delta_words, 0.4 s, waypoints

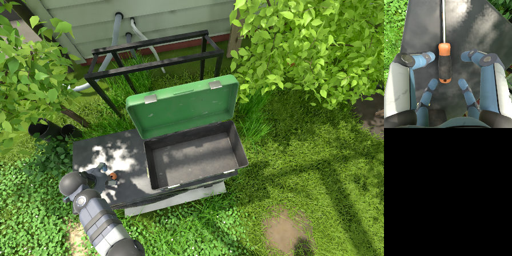R -385 808 72, -14 98 12, 11 -11 99, 75, tips 0 -46 147, 46 0 147, 0 46 147, -45 0 146. Base. Camera 1397, 0 93 36, 100 0 0

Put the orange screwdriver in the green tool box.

R right 1 down 26 away 2 tipnear 4 tipright 4 close 5t500504500i497500500m500497500r503500500
